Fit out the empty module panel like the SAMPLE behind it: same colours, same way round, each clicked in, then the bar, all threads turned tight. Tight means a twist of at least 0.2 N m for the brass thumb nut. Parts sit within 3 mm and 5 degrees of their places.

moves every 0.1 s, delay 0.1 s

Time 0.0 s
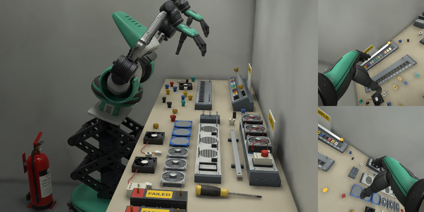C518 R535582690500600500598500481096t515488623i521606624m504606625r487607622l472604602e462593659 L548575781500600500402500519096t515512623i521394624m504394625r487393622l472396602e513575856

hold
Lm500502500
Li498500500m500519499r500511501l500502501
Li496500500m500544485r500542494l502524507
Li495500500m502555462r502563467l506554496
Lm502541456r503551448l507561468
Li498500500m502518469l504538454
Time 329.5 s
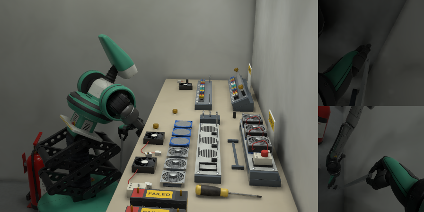C518 R433769888487597521425477561004t515533624i516560625m507545563r490543556l478542551e479717785 L418850900559538571521408533028t555396574i527357597m504350606r483355598l460377585e376728876

hold
Lm500501500
R499501500 Lm500497496
R498503500e502498502
R497505500e503496504
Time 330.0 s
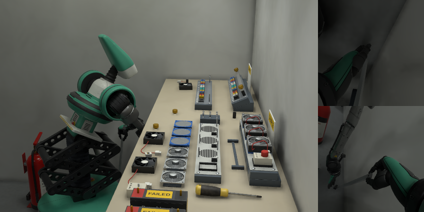C518 R433770888487597521425477561004t515533624i516560625m507545563r490543556l478542551e479717785 L418850900559538571521408533027t555396574i527357597m504351607r483355598l460377585e376728876

R497507501e502496504
R496509501e500498504
R496509501e500498504 Lm500501500
R496507501e500498504 Lm500497496
R498503501e500498503
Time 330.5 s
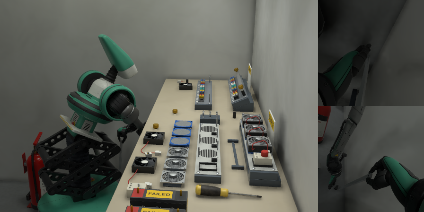C518 R431774889487597521425477561004t515533624i516560625m507545563r490543556l478542551e480715787 L418850900559538571521408533027t555396574i527357597m504352608r483355598l460377585e376728876

R499501500
R500500500
hold
hold
hold
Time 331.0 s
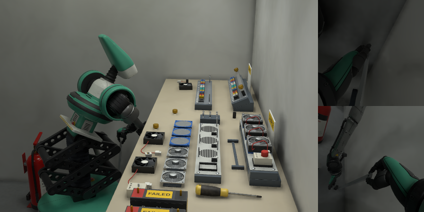C518 R431775889487597521425477561004t515533624i516560625m507545563r490543556l478542551e479715788 L417850900559538571521408533028t555396574i527357597m504350606r483355598l460377585e376728876

Lm500501500
Lm500497496
Lm500496495 B498499500
B497498500
B495498500
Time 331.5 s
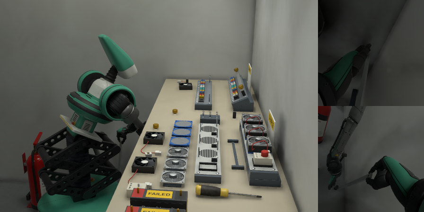C518 R430775889487597521425477561004t515533624i516560625m507545563r490543556l478542551e479715787 L417851900559538571521408533028t555396574i527357597m504350606r483355598l460377585e376728875

B495498500
B494498500
Lm500501500 B493497500
Lm500497496 B491496500
B490496500
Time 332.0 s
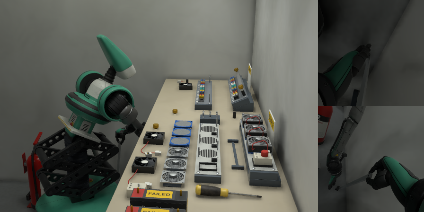C518 R428775886487597521425477561004t515533624i516560625m507545563r490543556l478542551e477715784 L415850897559538571521408533027t555396574i527357597m504352608r483355598l460377585e373728872

B490496500
B490495500
B489495500
B487494500
Lm500501500 B486494500
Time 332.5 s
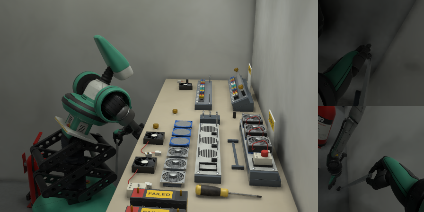C518 R424775881487597521425477561004t515533624i516560625m507545563r490543556l478542551e473715779 L411850892559538571521408533028t555396574i527357597m504350606r483355598l460377585e370728867

Lm500497496 B486494500
B486494500
B486494500
B485494500
B484493500
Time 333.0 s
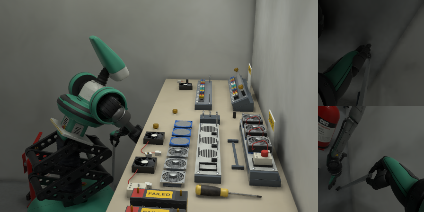C518 R419775874487597521425477561004t515533624i516560625m507545563r490543556l478542551e467715773 L406850886559538571521408533028t555396574i527357597m504350606r483355598l460377585e364728861

B484493500
Lm500501500 B484493500
Lm500497496 B484493500
Lm500496495 B484493500
B484493500
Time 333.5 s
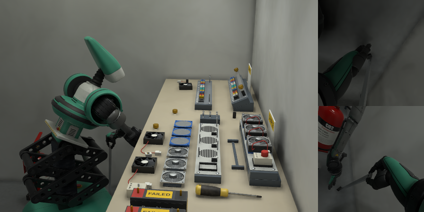C518 R413775867487597521425477561004t515533624i516560625m507545563r490543556l478542551e462715766 L400850878559538571520408533027t555396574i527357597m504351607r483355598l460377585e359728854

B483493500
B484493500
B484493499
Lm500501500 B485493499
Lm500497496 B485494500
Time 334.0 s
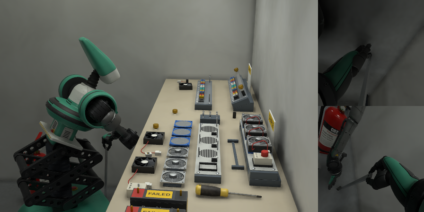C518 R408775861487597521425477562004t515533624i516560625m507545563r490543556l478542551e457715760 L395850872559538571521408533028t555396574i527357597m504350606r483355598l460377585e354728848

B485494501
B485494500
B486494500
B487494500
B488494500
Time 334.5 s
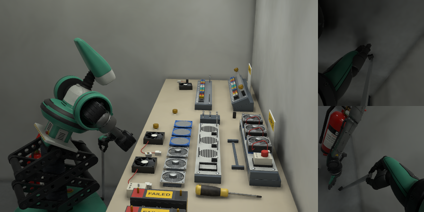C518 R402775854487597521425477561004t515533624i516560625m507545563r490543556l478542551e451715752 L389850865559538571521408533028t555396574i527357597m504350606r483355598l460377585e348728840

Lm500501500 B489495500
Lm500497496 B489496500
B490496500
B491496500
B492496500
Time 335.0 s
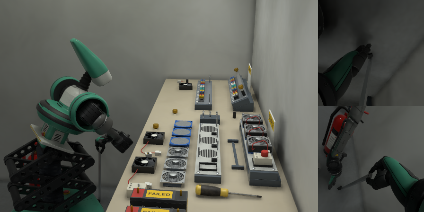C518 R398775849487597521425477561004t515533624i516560625m507545563r490543556l478542551e447715747 L385850860559538571520408533028t555396574i527357597m504350606r483355598l460377585e344728836

B493497500
B494497500
B495498500
Lm500501500 B496498500
Rt504525490 Lm500497496 B497499500
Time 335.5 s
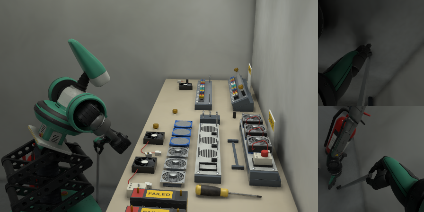C518 R396775846487597521425477561004t515533624i516560625m507545563r490543556l478542551e445715745 L383850858559538571521408533027t555396574i527357597m504351607r483355598l460377585e342728833

Lm500496495
B499500500
hold
hold
Lm500501500
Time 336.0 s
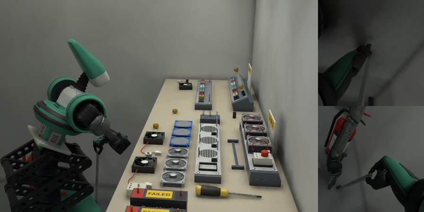C518 R396775846487597521425477561004t516533624i516560625m507545563r490543556l478542551e444715744 L383850857559538571521408533028t555396574i527357597m504350606r483355598l460377585e341728833

Lm500497496
hold
hold
R500499500
R501499501 L499500501500499499500
R502499503 L498501502500499498500
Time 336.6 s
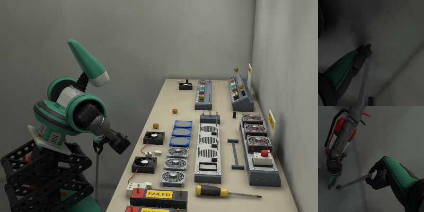C518 R396775846487597521425477561004t516533624i516560625m507545563r490543556l478542551e444715745 L383850857559538571520408533028t555396574i527357597m504350606r483355598l460377585e341728833

R503499504 L498502503500499498500m500501500
R503499504500500501500 L497503503500498497500m500497496
R503498504499500501500 L497503503499498497500
R502498504 L497503503499498497500
R502499503 L497502504500498497500
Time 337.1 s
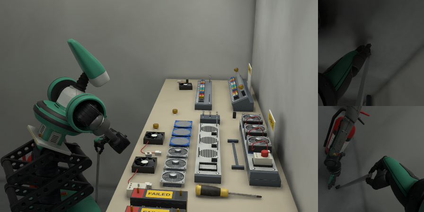C518 R397775848486597520425476562004t516533624i516560625m507545563r490543556l478542551e443714747 L381852859558536573515407534027t555396574i527357597m504350607r483355598l460377585e344729831

R500500502500499500500 L497503503500498497500
R499499503 L497503503500499497500
R498499503500499500500 L498503503500499498500
R498499502500499500500 L498503502500499499500m500501500
R498499501501498500500 L500504501m500497496
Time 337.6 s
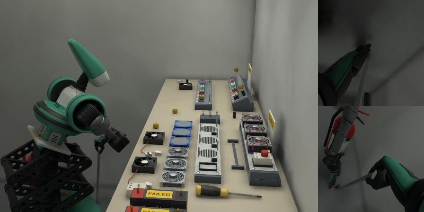C518 R397775850486597520424477560004t516533624i516560625m507545563r490543556l478542551e442714748 L380853861558533574510407534028t555396574i527357597m504350606r483355598l460377585e348731828

R497499499501498500500t502525491 L501503502m500496495
R496499497500498500500 L502502502
R495499496500497500500 L500501504
R495499496501496500500 L502500503
R495499496501496500500 L502500503m500501500
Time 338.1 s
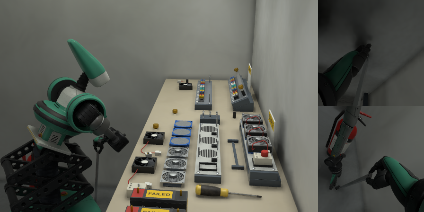C518 R395775849485597520421476557004t516533624i516560625m507545563r490543556l478542551e442714748 L380855862558533575510407534028t555396574i527357597m504350606r483355598l460377585e351732826

R496500496500496500500 Lm500497496
R496500497500496500500
R497499498500495500500
R497499498500495500500
R497499499500495500500
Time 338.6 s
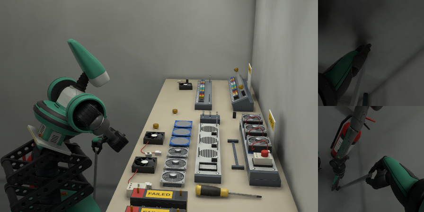C518 R393775847484597519417476550004t516533624i516560625m507545563r490543556l478542551e441714749 L381855863558533574510407534028t555396574i527357597m504350606r483355598l460377585e352732826

R497499498501495500500
R498499498501495500500 Lm500501500
R498499498500495500500 Lm500497496
R497499497500495499500 Lm500496495
R496499496500496499500
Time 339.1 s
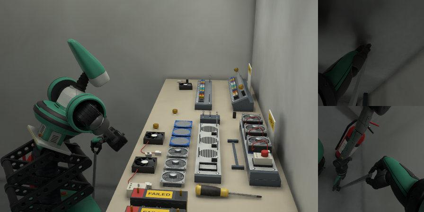C518 R392775846483597518413476542004t516533624i516560625m507545563r490543556l478542551e440714751 L381855863558533575510407534027t555396574i527357597m504351608r483355598l460377585e352732826

R496500493
R496500492501499500500
R496500491
R496500492501499500500
R496500494 Lm500496495
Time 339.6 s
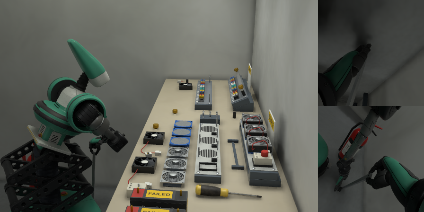C518 R390775843483597518411477539004t516533624i516560625m507545563r490543556l478542551e441715748 L381855863558533575510407534028t555396574i527357597m504350606r483355598l460377585e352732826

R498500496
hold
Lm500496494
hold
Lm500496493
Lm500496493
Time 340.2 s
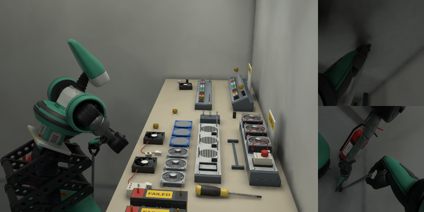C518 R389776841483597519411477539004t516533624i516560625m507545563r490543556l478542551e441715747 L381855863558533575510407534028t555396574i527357597m504349606r483355598l460377585e352732826

Lm500495492
L499500500m501495492
R500499499 Lm501495491
L499499500m501495490
R500499499t502525490 L498500501m501494489
R500499499 Lm501494490
R499499496501500499500 L499499500m502495494
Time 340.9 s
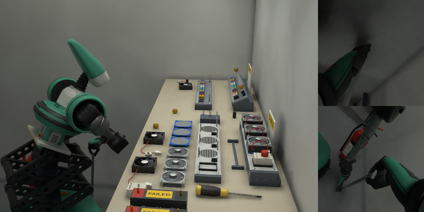C518 R389775841483597519411477539004t516533624i516560625m507545563r490543556l478542551e442715747 L380855863558534574509407535029t555396574i527357597m503347600r483355598l460377585e352732826

R497500493
R496501491 Lm502496497
R495501489500499500500e506501493
R494501488e506501493 Lm502497498
R495502488500499500500e505502492 Lm503497497
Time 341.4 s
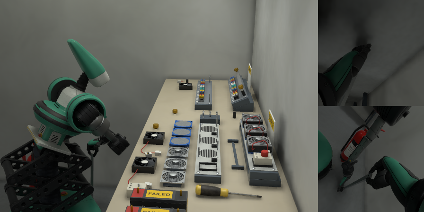C518 R387776837484597519410477538004t515533624i516560625m507545563r490543556l478542551e443716744 L380854863558533574509407535030t555396574i527357597m503346599r483355598l460377585e351731827

R494502488 Lm503497497
R494502488500499500500 Lm503497497
R495502488500499499500 Lm503497497
R495502489 Lm503497497
R496502491500499500500 Lm503496495
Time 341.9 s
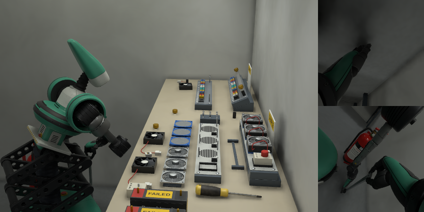C518 R384777830485597520409478536004t515533624i516560625m507545563r490543556l478542551e445718739 L380855863558534574510407536029t555396574i527357597m504347601r483355598l460377585e351731827

R496501493 Lm503496495
R498499496498499501500 Lm503496496
R499498499497499501500 Lm503495495
R500497500497499501500 Lm503496496
R500496500497499501500 L500498500m503497496
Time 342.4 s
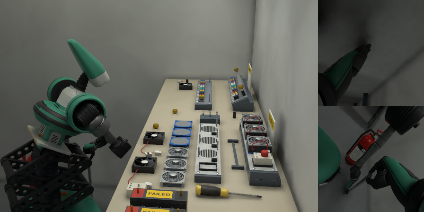C518 R383778828483597517409478536004t515533624i516560625m507545563r490543556l478542551e445718739 L380854863558535574510407536029t555396574i527357597m504347602r483355598l460377585e350731828

R500495500497499501500 L500497500
R500495500497499501500 L500495500m503497496
R500495499497499501500 L500494501
R499495499497500501500 L500494501m499502502
R499495500498500501500 L500494500m498503504
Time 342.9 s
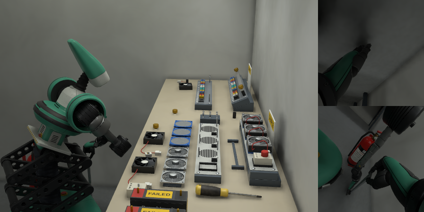C518 R383776827481598511409479535004t515533624i516560625m507545563r490543556l478542551e446717740 L380853863558534574510407535031t555396574i527357597m507343597r483355598l460377585e346730830

R500495500498499501500 L500494500m497503504
R500496500498499501500 L500496500
R500497499 L500497501
hold
R500499500 L500499500
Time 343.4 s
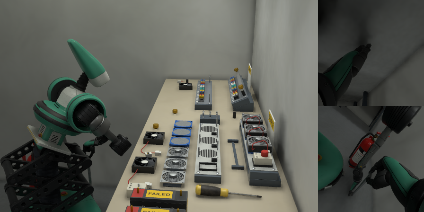C518 R383774827480598508409479535004t515533624i516560625m507545563r490543556l478542551e446716741 L380851863558533574510407534030t555396574i527357597m504346601r483355598l460377585e343728832

hold
hold
hold
R499498500 L500499501
R499497499 L500497501501500499500
R500496499 L501496501
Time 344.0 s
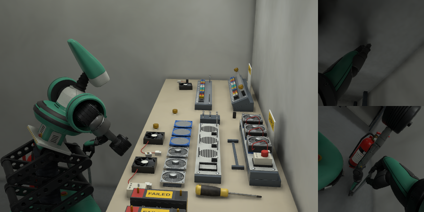C518 R382774827480598508409479535004t515533624i516560625m507545563r490543556l478542551e446716741 L380851863558533575509407534030t555396574i527357597m504346601r483355598l460377585e343728832

R501496499501500500500 L501495501501500499500
R500494500 L501493503502500500500
R500493499502500500500 L501491504502500500500
R500492499502500499500 L502489504502500499500
R500491499502499499500 L502488504503500498500
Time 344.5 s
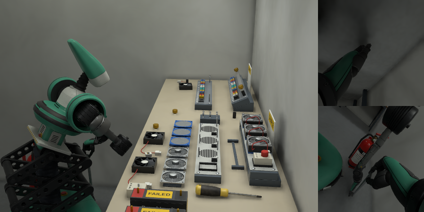C518 R383771827480598510409478535004t515533624i516560625m507545563r490543556l478542551e447716740 L381847865558531575508406532030t555396574i527357597m504346601r483355598l460377585e339726835

R500489499502499499500 L502487505503499498500
R501488499502500499500 L503486506503499499500
R501487500502500499500 L504484507503500499500
R502486500502499499500e508494500 L505483506503500499500
R503486501502499500500e508494500 L505482507503500498500
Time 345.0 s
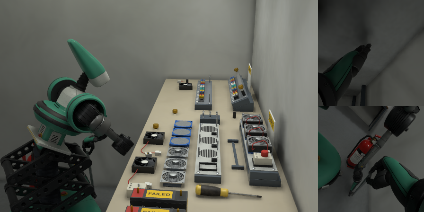C518 R383765827483598514408479534004t515533624i516560625m507545563r490543556l478542551e450714740 L382840867558526577506404527030t555396574i527357597m504346601r483355598l460377585e334722839

R504486501502500500500 L506482507504500498500
R505484502502500499500 L507482508504500499500
R506483502502499499500 L508481508503499499500
R506483503502499499500 L508480509503499498500
R507483503502499499500 L509480508503500498500
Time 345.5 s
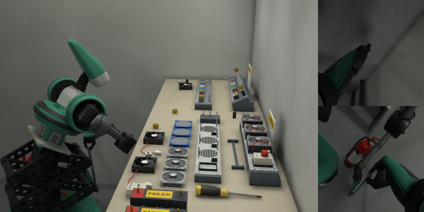C518 R386758828484597517408479532004t515533624i516560625m507545563r490543556l478542551e454711740 L386830872558520579504403522030t555396574i527357597m504346601r483355598l460377585e330718844

R508483504502499499500 L510479509503500499500
R508483504502499500500 L509479510503500499500
R508483504502500500500 L509479509503499499500m501501500
R507482503502500499500 L509480508503499498500
R507482503502499499500 L509479509503500498500m501501501
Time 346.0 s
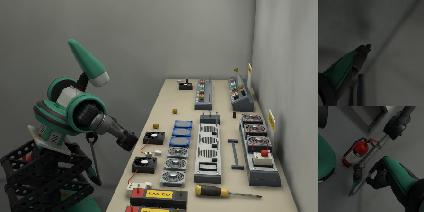C518 R390750830485597520407479530004t515533624i516560625m507545563r490543556l478542551e456709740 L390820876558516580502402518029t555396574i527357597m504346601r483355598l460377585e328714849

R507483504 L509479510503500499500
R508483504501499500500 L510479509503500499500m500500501
R508483504502499499500 L510480509503499499500m500501501
R508483503 L509480509503499498500
R507483503502500499500e507491502 L509480509504500498500m499501502
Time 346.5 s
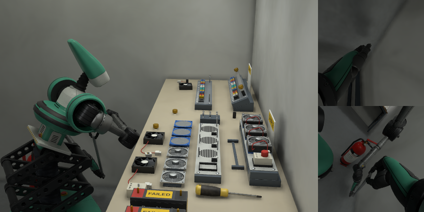C518 R394741832486596523406480529004t515533624i516560625m507545563r490543556l478542551e458706741 L395810880557511581500401513030t555396574i527357597m505346601r483355598l460377585e327709853

R507484503502500500500t504525489i505475488e506491502 L508481508503500499500
R506486503502499500500 L508482508503499499500
R505488503 L507484507m500501501
R505490503501499499500 L506487505502500499500
R504491502501500499500 L505490504m500501501
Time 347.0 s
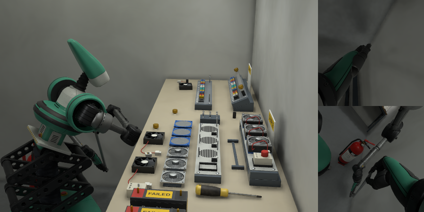C518 R398733834487596526406480527004t516533624i516560625m507545563r490543556l478542551e461702742 L400800885557506582497400509029t555396574i527357597m504347603r483355598l460377585e327704857

R503493501 L504491504m500499499
R502495501 L502493503501500499500m500499498
R502496500 L502496502m500499497
Lm501499498
R500499500501500500500t502525490 Lm501500498
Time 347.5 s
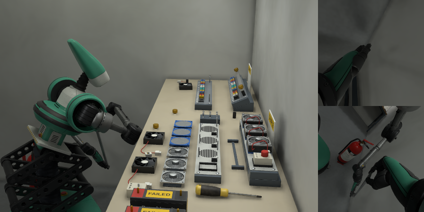C518 R399730835488596526406481527004t517533624i516560625m507545563r490543556l478542551e462701743 L402796887557504582496400507029t555396574i527357597m504347602r483355598l460377585e327703858

Lm501500499
L499499500m500501500
R500499499 Lm500502501
L500499500m500501501
hold
